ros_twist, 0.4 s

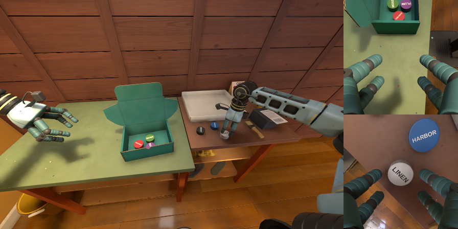R 473 -398 64, 0 0 -100, 73 -68 0, 51, tips 19 -34 131, 19 33 131, -19 34 131, -19 -34 131. L 499 290 198, 0 -58 -82, -100 0 0, 51, tips 19 34 131, 19 -34 131, -19 -34 131, -19 34 131. Base. Head -13 40. Camera 136 -19 508, 74 -17 -65, -22 -97 0

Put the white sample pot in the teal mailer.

right_twist: {linear: {x: 0.004, y: 0.003, z: -0.090}, angular: {x: 0.00, y: 0.00, z: 0.00}}
right_gripper: {position: 0.041}
right_thumb: {thumb_x: 0.000, thumb_y: 0.013, thumb_z: 0.000}
right_index: {index_x: 0.000, index_y: -0.012, index_z: 0.000}
right_middle: {middle_x: 0.000, middle_y: -0.013, middle_z: 0.000}
right_ring: {ring_x: 0.000, ring_y: 0.013, ring_z: 0.000}
left_twist: {linear: {x: 0.000, y: 0.000, z: 0.000}, angular: {x: 0.00, y: 0.00, z: 0.00}}
left_gripper: {position: 0.052}
left_thumb: {thumb_x: 0.000, thumb_y: 0.000, thumb_z: 0.000}
left_index: {index_x: 0.000, index_y: 0.000, index_z: 0.000}
left_middle: {middle_x: 0.000, middle_y: 0.000, middle_z: 0.000}
left_ring: {ring_x: 0.000, ring_y: 0.000, ring_z: 0.000}
cmd_vel: {linear: {x: 0.000, y: 0.000}, angular: {z: 0.000}}
head: {pan: 0.00, tilt: 0.00}
